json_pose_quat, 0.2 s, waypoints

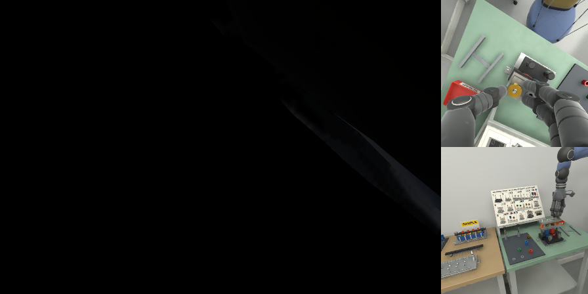R 563 -359 1025, 0 1 -100, -9 100 1, 28, tips 0 -26 176, 15 25 178, -15 25 178. Camera 284 -696 1435, 57 63 -53, 73 -68 -2
{"arm": {"position": [0.563, -0.359, 1.025], "rotation": [0.000, 0.046, -0.999, -0.005], "gripper": 0.028, "thumb": [0.000, -0.026, 0.176], "index": [0.015, 0.025, 0.178], "middle": [-0.015, 0.025, 0.178]}}

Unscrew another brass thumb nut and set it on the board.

{"arm": {"rotation": [0.002, -0.154, -0.988, -0.002], "thumb": [0.000, -0.026, 0.175], "index": [0.015, 0.024, 0.178], "middle": [-0.015, 0.024, 0.178]}}
